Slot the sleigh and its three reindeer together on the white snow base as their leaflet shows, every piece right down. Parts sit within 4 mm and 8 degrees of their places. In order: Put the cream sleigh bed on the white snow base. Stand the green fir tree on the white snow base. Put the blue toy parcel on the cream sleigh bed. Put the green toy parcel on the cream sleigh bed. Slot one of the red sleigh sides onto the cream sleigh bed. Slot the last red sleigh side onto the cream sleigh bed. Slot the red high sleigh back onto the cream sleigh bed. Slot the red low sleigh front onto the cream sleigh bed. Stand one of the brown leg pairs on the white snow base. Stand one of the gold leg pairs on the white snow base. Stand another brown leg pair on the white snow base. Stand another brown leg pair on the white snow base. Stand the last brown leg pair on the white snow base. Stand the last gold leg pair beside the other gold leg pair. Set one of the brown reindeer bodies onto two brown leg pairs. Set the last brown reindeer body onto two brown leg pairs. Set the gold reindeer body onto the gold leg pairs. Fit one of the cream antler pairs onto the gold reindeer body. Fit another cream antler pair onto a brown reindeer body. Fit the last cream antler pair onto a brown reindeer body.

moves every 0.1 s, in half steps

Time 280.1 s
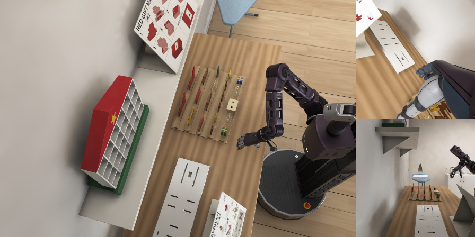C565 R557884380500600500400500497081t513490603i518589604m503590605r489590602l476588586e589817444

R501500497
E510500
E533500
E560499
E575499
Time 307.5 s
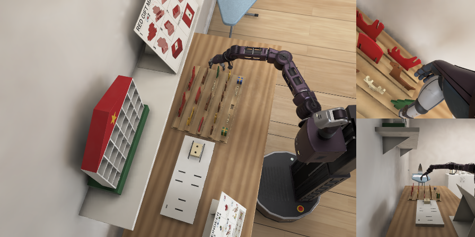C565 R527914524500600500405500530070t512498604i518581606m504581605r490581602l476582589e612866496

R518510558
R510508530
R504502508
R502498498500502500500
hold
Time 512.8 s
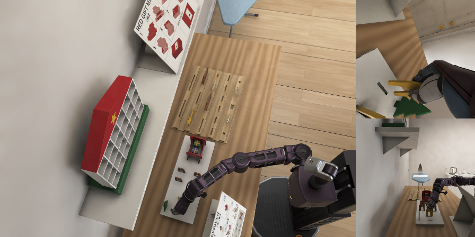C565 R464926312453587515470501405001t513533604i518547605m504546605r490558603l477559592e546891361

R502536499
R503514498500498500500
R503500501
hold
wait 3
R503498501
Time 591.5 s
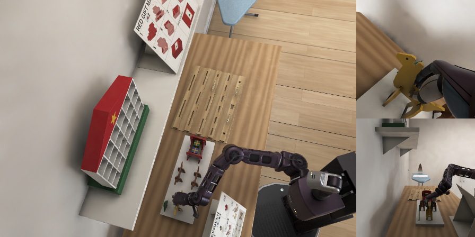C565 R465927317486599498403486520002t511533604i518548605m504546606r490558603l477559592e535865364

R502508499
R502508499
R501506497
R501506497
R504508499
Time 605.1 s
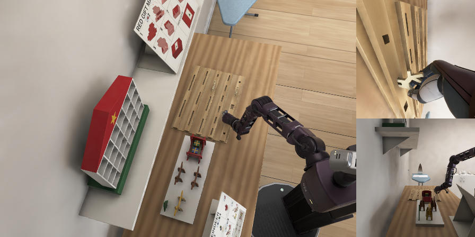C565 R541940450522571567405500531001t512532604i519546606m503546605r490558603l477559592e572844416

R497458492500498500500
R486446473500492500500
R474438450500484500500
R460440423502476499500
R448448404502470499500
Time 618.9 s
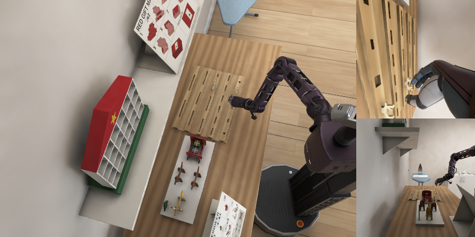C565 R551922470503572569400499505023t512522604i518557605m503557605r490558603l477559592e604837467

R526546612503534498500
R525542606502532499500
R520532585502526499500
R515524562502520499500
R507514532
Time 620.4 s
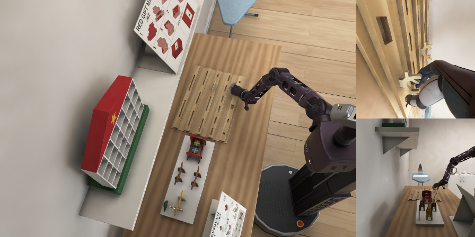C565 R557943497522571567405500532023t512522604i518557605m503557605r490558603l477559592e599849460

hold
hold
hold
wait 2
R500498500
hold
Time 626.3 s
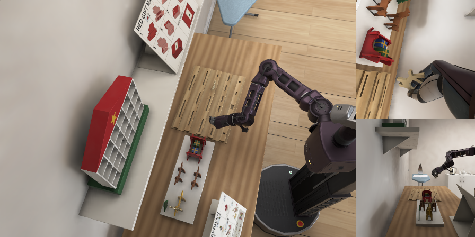C565 R518885419467571563411500454001t512532605i517546606m502546605r490558603l477559592e583830458

R501532497e501532502
R501542497e500542500
R502550499e500546500
R502556499e500552500
R501554497e500552500
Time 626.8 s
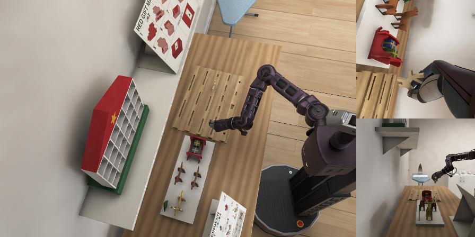C565 R518898419467571563411500454001t512532605i517546606m502546605r490558603l477559592e583840457

R501548497e500550500
R501546497e501548502
R502546499e503548501
R502540499e501540502
R502542499e501542502
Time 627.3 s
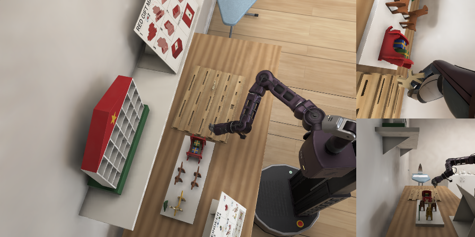C565 R518910419467571563411500454001t512532605i517546606m502546605r490558603l477559592e583852457

R502544496e501546502
R502546499e503550501
R501542497e501544502
R502544499e501546502
R501544497e501546502
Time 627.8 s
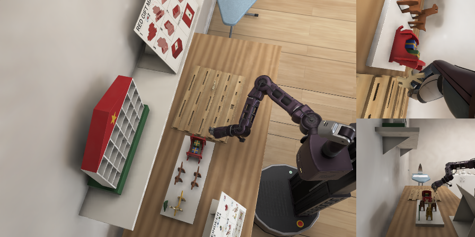C565 R518922419467571563411500454001t512532605i517546606m502546605r490558603l477559592e583864457

R502546499e501548502
R501546497e501546502
R502546499e501548502
R501538497e501544502
R502528499e502534503
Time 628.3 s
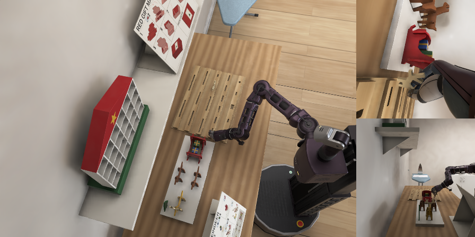C565 R518933419467571563411500454001t512532605i517546606m502546605r490558603l477559592e583876457

R502516499e500518500
Re503510501
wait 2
R501500497
hold
R501498497
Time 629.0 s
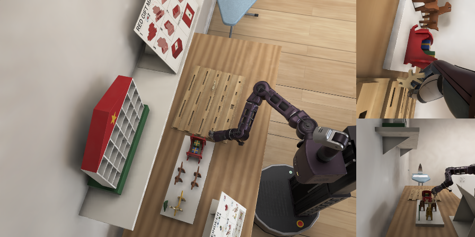C565 R518934419467571563411500454001t512532605i517546606m503546605r490558603l477559592e583879458

R502482499
R501460497
R497434492500498500500
R490414485502496499500
R473410463502488499500e483460492
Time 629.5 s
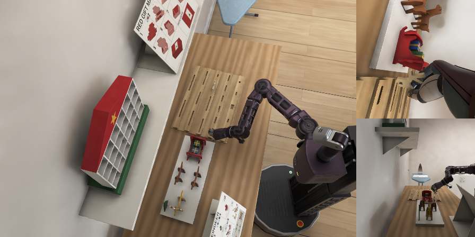C565 R517922417467571562412500453001t512532605i517546606m503546605r490558603l477559592e583874459

R453416440500480500500e461458473
R437436419500474500500
R429456410500472500500
R425470405501468502500
R424480404499466503500
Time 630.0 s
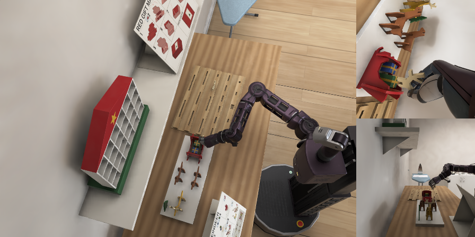C565 R501907398454571554424501435001t512532605i517546606m502546605r490558603l477559592e571867448

R423484402498466501500
R423486402500468500500e451486429
R423486402501468502500e452486424
R423486402499466503500e457488421
R424486404498466501500e461492416
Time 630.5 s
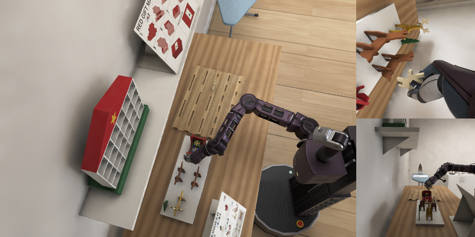C565 R480903373441571538446501416001t512532605i517546606m502546605r490558603l477559592e558863429

R424490407498468501500
R426490410498470501500
R435498416499472503500
R451508437499478503500
R468520459499486503500
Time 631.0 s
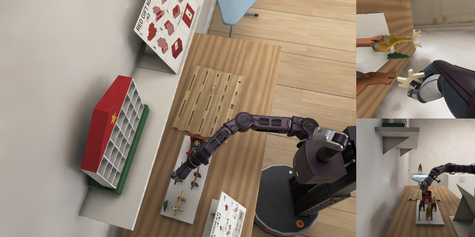C565 R462902351433571522469500405001t512532605i517546606m502546605r490558603l477559592e550865404

R485520481501492502500
hold
hold
hold
hold
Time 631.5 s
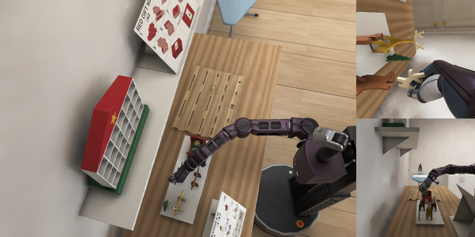C565 R460905349432571520472500404001t512532605i517546606m502546605r490558603l477559592e550868399

R497508507499490496500
R494516513498482494500
R495526511499484496500
R499526503499492498500
R503516498500498500500
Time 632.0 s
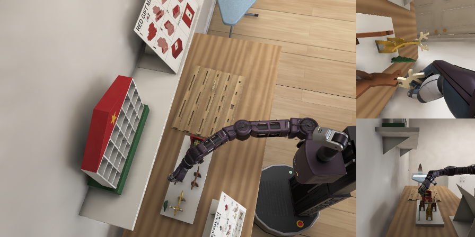C565 R459909351433573513481500402001t512532605i517546606m502546605r490558603l477559592e550873398

hold
hold
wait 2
R502500499
R503502498
hold
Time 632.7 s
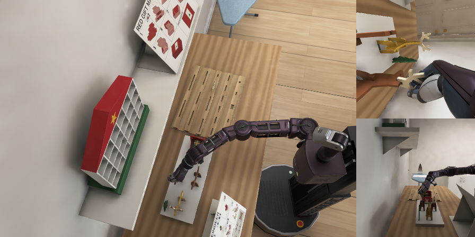C565 R459910351433573513481500402001t512532605i517546606m502546605r490558603l477559592e550873398

R503502498
R502504499
R502506499
R503506498
R503506498
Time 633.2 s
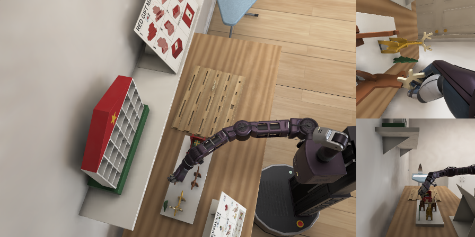C565 R459912351433573513481500402001t512532605i517546606m502546605r490558603l477559592e550874398

R503506498
R501506497
R502508496
R503508498
hold
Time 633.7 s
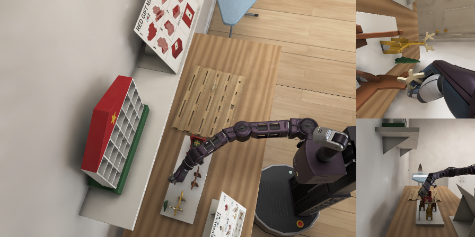C565 R459914351433573513481500402001t512532605i517546606m502546605r490558603l477559592e550875398

R502502499
hold
hold
hold
Rt498493500i500507500m500507500
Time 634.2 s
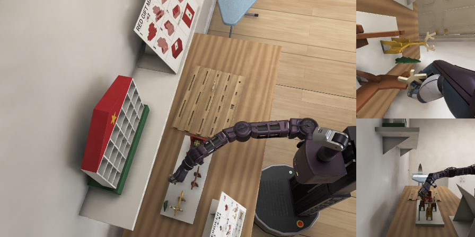C565 R459914351433573513481500402001t512532605i517547606m502546605r490558603l477559592e550876398

Rt497484499i499508500m500508499
Rt498484498i499508500m500509499
Rt498488499i500508500m500509500
Rt499499500i501504500m500504501
Rt500504501i501501500m501501501
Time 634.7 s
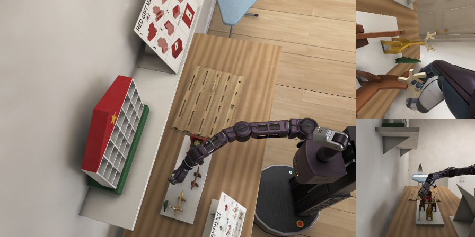C565 R459914351433573513481500402028t509517604i517557606m502558605r490558603l477559592e550876398

Rt500506501
hold
hold
R503498498
hold
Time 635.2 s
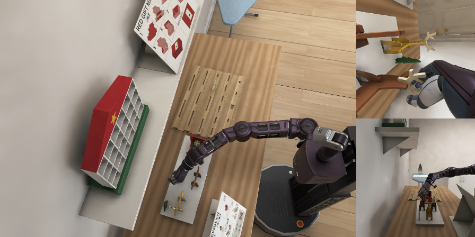C565 R459914351433573513481500402022t510522604i518556606m503557605r490558603l477559592e550876398

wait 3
R503498498
hold
hold
R503484498t503499500i500501500
R503468498
